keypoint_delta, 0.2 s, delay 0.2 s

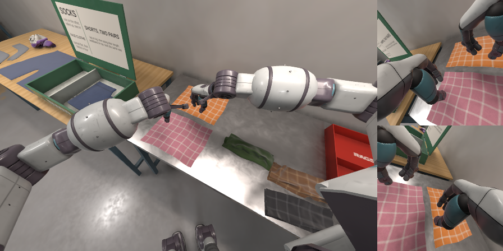R 52 520 493, -2 100 4, -49 -5 87, 30, tips 21 33 153, 30 83 154, 6 84 155. L -110 521 434, -1 100 5, 19 5 -98, 30, tips 21 -33 153, 30 -83 155, 6 -84 155. Base. Head -14 55. Camera 673, 0 81 58, 100 0 0

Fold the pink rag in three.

R493505501504500497495500503t500496500i500504500m500504500 L498504495503500496497500504t500504500i500496500m500496500
